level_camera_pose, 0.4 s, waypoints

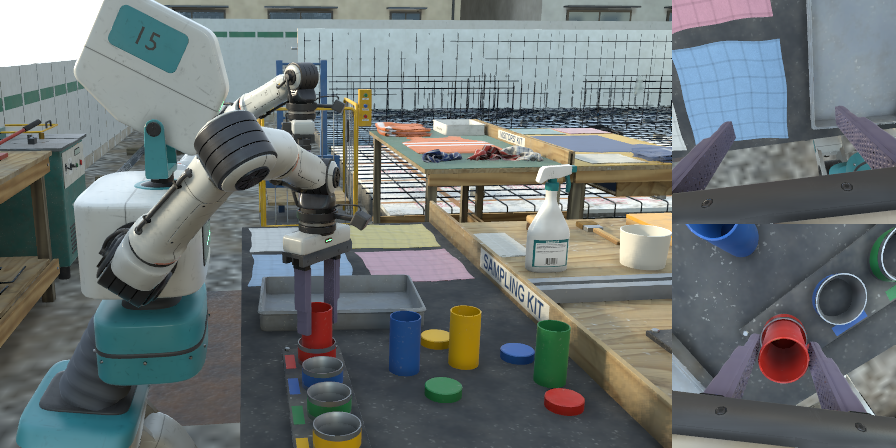R -31 473 1182, 0 100 0, -62 0 -79, 61. L -76 329 1621, 0 100 0, 12 0 -99, 128. Base. Camera 558, 0 24 97, 100 0 0
R492618546500600500438500421061 L481582655500600500512500401128 B500500500

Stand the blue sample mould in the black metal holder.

R492616546500600500438500421076
